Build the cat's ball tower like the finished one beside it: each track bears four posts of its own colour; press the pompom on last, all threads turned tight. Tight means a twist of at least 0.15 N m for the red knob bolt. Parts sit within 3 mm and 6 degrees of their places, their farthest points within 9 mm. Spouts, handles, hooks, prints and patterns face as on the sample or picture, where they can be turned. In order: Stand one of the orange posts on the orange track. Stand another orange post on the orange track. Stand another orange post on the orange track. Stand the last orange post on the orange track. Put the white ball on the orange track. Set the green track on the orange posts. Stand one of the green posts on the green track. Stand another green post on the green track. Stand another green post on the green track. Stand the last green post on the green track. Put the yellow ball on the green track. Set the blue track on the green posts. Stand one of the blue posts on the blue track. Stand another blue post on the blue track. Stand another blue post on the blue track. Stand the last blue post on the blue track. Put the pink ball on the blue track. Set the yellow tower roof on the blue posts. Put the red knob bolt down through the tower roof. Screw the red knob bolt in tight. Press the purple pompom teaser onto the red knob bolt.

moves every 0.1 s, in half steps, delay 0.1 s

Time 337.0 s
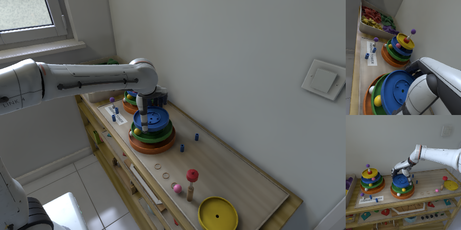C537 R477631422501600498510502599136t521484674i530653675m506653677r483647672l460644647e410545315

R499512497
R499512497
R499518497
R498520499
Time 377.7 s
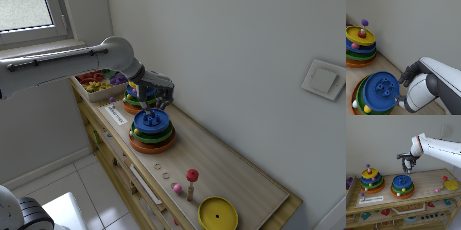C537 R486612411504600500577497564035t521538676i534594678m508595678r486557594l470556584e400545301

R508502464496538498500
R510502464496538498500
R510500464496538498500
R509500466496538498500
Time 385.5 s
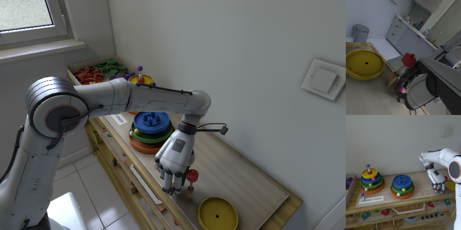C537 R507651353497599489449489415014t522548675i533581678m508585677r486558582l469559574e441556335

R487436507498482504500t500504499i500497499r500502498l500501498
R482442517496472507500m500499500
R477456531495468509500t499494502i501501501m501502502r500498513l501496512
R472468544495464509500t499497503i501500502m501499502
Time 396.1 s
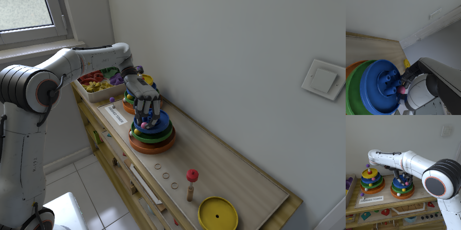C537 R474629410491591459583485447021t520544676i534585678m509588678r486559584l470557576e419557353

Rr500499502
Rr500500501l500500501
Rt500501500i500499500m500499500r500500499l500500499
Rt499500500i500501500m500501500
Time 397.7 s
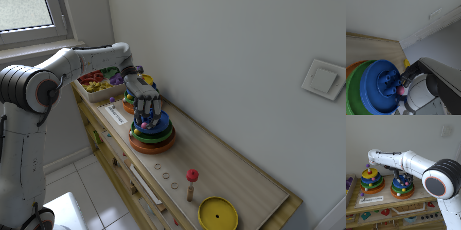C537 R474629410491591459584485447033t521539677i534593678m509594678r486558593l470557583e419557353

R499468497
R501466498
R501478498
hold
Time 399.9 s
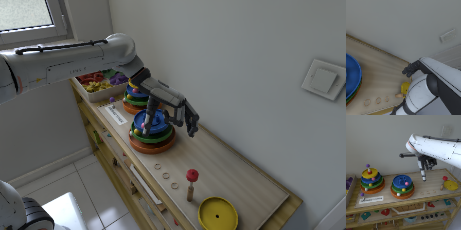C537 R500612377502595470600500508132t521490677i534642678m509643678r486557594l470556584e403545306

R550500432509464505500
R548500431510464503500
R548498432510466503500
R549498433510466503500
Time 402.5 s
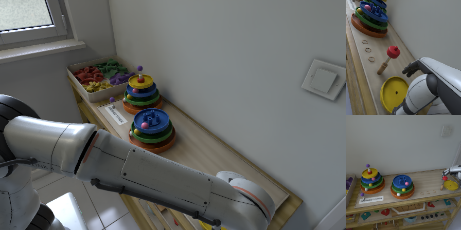C537 R537647329500600500532500595132t521490677i534643678m509643678r486557594l470556584e434549306

hold
hold
R499502502
R498516499
R498530499
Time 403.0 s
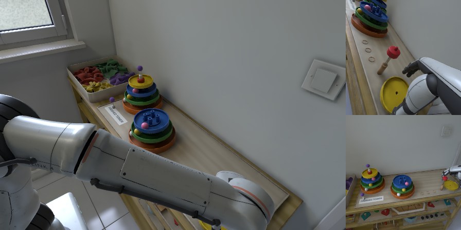C537 R537647329500600500532500595132t521490677i534643678m509643678r486557593l470556584e434550306

R498534499
R498528499
R498516499
hold
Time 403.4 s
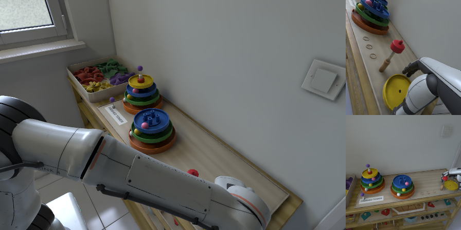C537 R537654329500600500532500595132t521490677i534643678m509643678r486557594l470556584e437550306

hold
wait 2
Rt500504500i500494500m500496500
hold
Rt500503500i500494500m500496500
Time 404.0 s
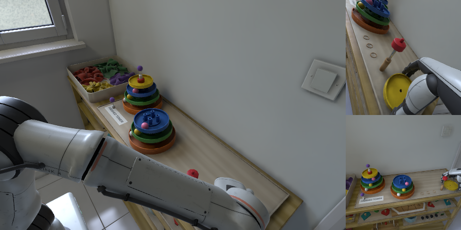C537 R537654329500600500532500595124t521493677i534637678m509640678r486557594l470556584e436550306

Rt500503500i500494500m500496500
Rt500504500i500494500m500496500
Rt500499500i500499500m500496500
Rm500495500
hold
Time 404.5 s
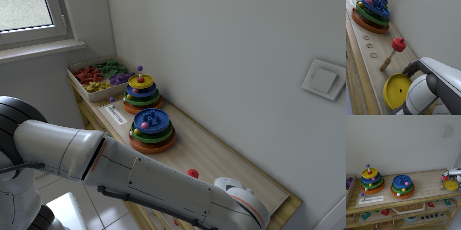C537 R537654329500600500532500595120t521494677i534634678m509636678r486557594l470556584e436550306

Rt500506501i499496501m500499500
Rt501515502i499492501m500497500r500500497l500500497
Rt501521503i499490501m500493500r500500496l501500496
Rt500520502i499489501m500491500r500500496l501501496
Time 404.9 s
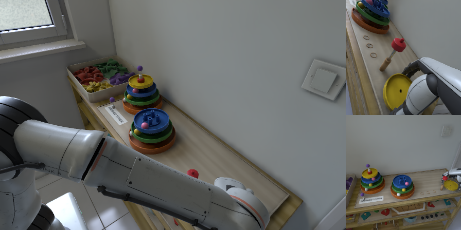C537 R537654329500600500532500595117t521495677i534633678m509634678r486557591l470556581e436550306

Rr500500496l501501496
Rr500500496
Rr500501496l500501497
Rr500501496l500501497
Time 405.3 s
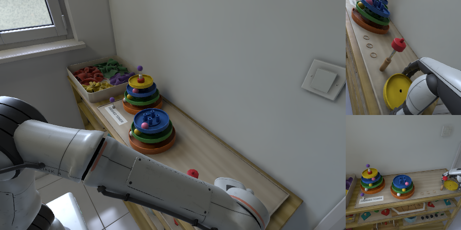C537 R537654329500600500532500595116t521496677i534633678m509634678r486557586l470557578e436550306

hold
R497486501r500501496l500501497
R497464501
R500438500
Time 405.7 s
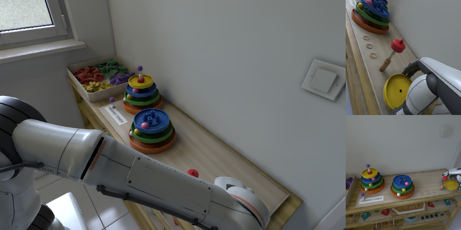C537 R537651329500600500532499595116t521496677i534633678m509634678r486559581l469559573e435550306

R500418500r499502498l500501499
R498402499499500502500
R498396499498500504500
R499394506498498512500
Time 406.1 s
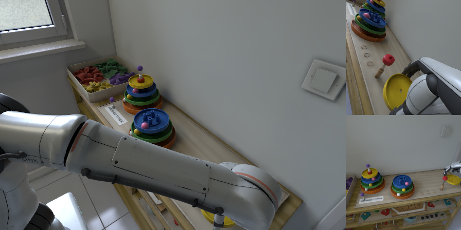C537 R537631329500600500532500595116t521496677i534633678m509634678r486560580l469560572e430548307

R497400514493498526500
R489420533490500536500
R476444557489500537500
R465470579491498538500
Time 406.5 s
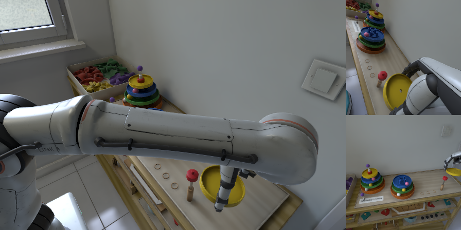C537 R533613336478597494530513595116t521496677i534633678m509634678r486560580l469560572e439551309

R460494587492498536500
R459508589492500536500
R456514590492500536500
R458514587490498536500
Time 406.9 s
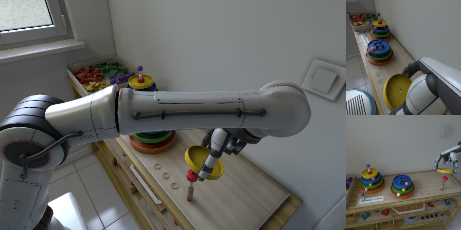C537 R525613352456589488525525594116t521496677i534633678m509634678r486560580l469560572e445554314

R458514582491498534500
R463512573493500530500
R470510556496500525500
R482506533499500515500
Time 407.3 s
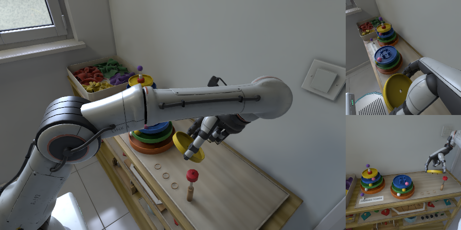C537 R515615370436574481515537592116t520496677i534633678m509634678r486560580l469560572e455561323

R491502513
hold
hold
hold
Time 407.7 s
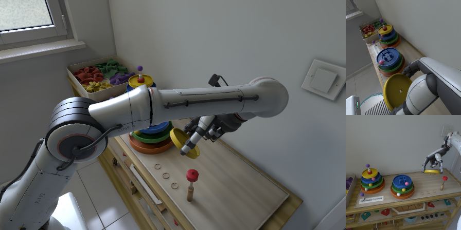C537 R514616372434572481514537592116t520496677i534633678m509634678r486560580l469560572e456562324

R485496519506496494500
R470492539510488485500
R455490555513482480500
R451490562515480476500
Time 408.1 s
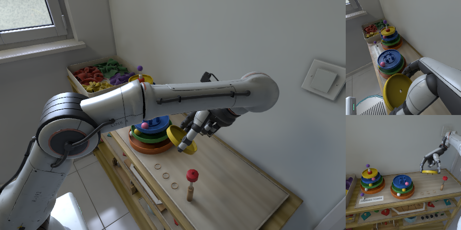C537 R510615377440577481511532594116t520496677i534633678m509634678r486560580l469560572e452559324

R449492566516478475500
R449492566516478475500
R446492566519478474500
R448490563520478475500
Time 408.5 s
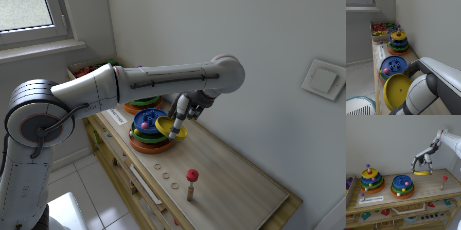C537 R500615392458589481500521598116t520496677i534633678m509634678r486560580l469560572e441553326

R449490561518480475500t502518502i500489501r500501499
R448492563518480475500
R447494565518478475500
R449494561518478475500
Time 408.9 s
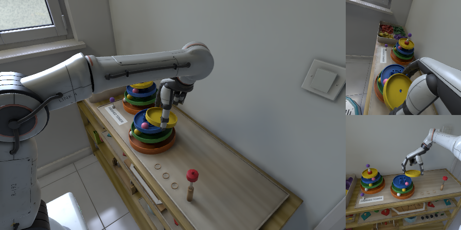C537 R489614408481597488484509598116t521496677i534633678m509634678r486561579l469560572e427549325

R450500559519478476500
R452506556519480476500
R465520540514484482500
R481528524510490490500
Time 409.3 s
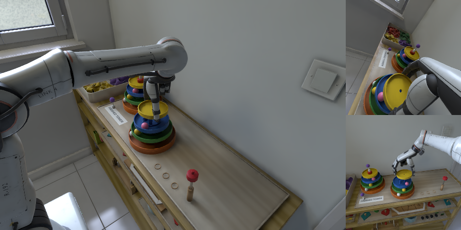C537 R480616421498600498470502595116t522496677i534633678m509634678r486561579l469560572e420547323

R494522508
R498506499503500499500
R499498497501500498500
hold
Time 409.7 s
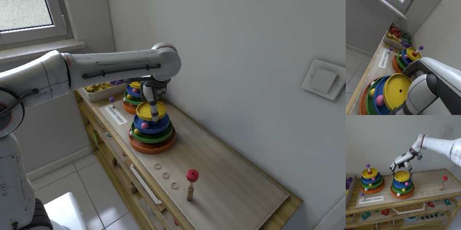C537 R480619422500600500469500595116t522496677i534633678m509634678r486561579l469560572e420547322

R499500497t500522502i499487501m500490500
R497504496503500499500t500527502i499485501m500487500
R495508497504500497500t500528502i499484501
R495508497
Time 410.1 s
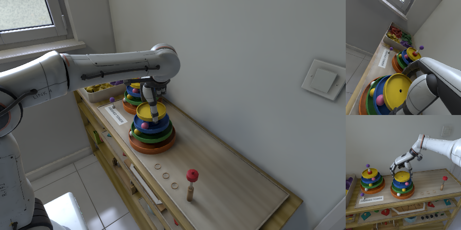C537 R479621422501600501468499595116t521496677i534632678m509634678r486561579l469560572e418546321

R498508499
R500512500
R499514497
R499516497
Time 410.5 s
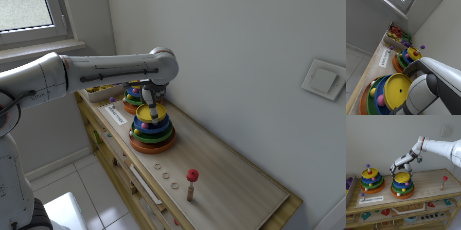C537 R479623422501600501468499595116t520496677i534632678m509634678r486561579l469560572e418546321

R499516497
R499514497
R501514498
Rt503528502m499487499
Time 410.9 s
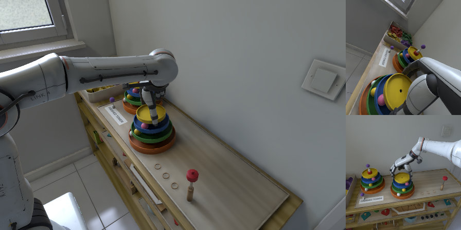C537 R479623422502600501469499595116t520496677i534632678m509634678r486561579l469560572e418546321

hold
hold
hold
hold
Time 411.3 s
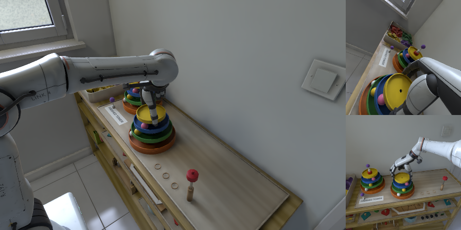C537 R479623422502600501468499595115t521496677i534632678m509633678r486561579l469560572e419546322

hold
R499508497t501518502i499490501m500492500
R499502497t500504501i500498500m500498500
Rt500499500i500501500m500501500
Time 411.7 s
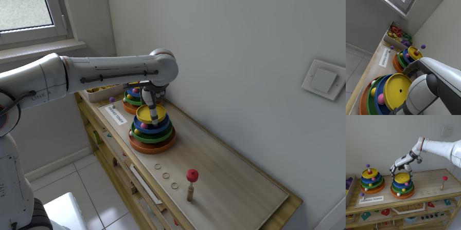C537 R479623422501600501468499595117t521495677i534633678m509634678r486561579l469560572e418546322

R501500498t500499500i500501500m500501500
Rt500499500i500502500m500502500
R499496497t500498500i500502500m500502500
R499486497t501495499i500508500m500508500r500499502l500499502
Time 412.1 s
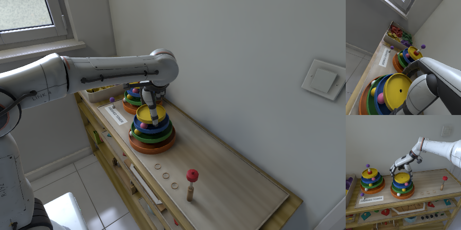C537 R479623422501600501468499595122t520492677i534635678m509636678r486561579l469560572e419546322

R499476497i500508500r500495505l501497507
R499466497t501498500r500497508l501498505
R499466497t500501501r500499505l501498507
R499478497r500500503l501499506
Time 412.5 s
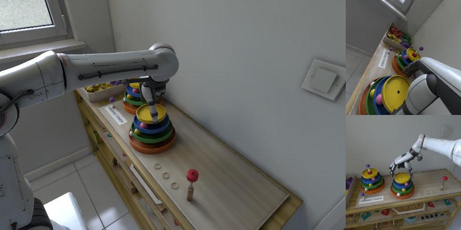C537 R479617422502600501468499595134t521488676i534643678m509643678r486557587l469557579e418546321

Rr500500503l501498504
R500498500r500500503l501500502
Ri499500500r500500503l501500502
R500498496t500501500i499497500m500498500r500500504
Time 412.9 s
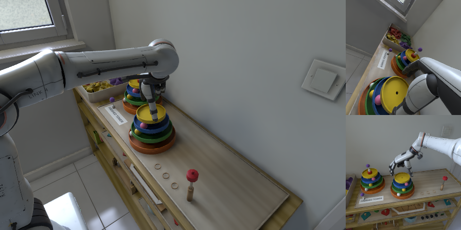C537 R479616422501600501468499595132t521490677i534643678m509643678r486557590l470556584e418546321

R507488483t500507500i500491500m500492500l500500501
R515476467t500510500i500488500m500488500
R527476442t500510500i500489500m500488500
R538486421500498500500t500509500i500488500m500488500
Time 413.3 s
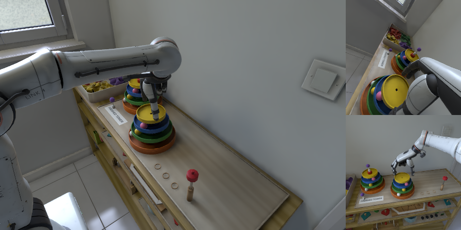C537 R482613415502600502468499595109t521500677i533630678m509631678r486557593l470556585e417546319

R543494407t500510500i500488500m500488500
R545498404497498501500t500509500i500489500m500488500
R547496400t500509500i500488500m500488500
R547498403496498503500t500509500i500488500m500488500
